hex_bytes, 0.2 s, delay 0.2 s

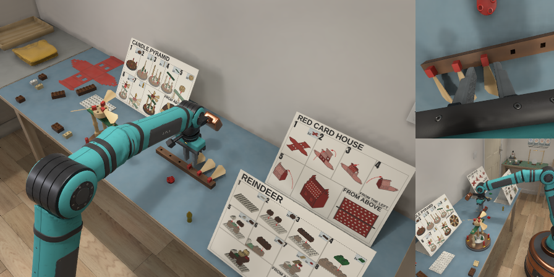R -51 1017 981, 0 100 0, -76 0 65, 30. Base. Camera 1081, 1 68 74, 100 -1 0

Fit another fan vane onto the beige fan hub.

802803829800800800BAC800800800
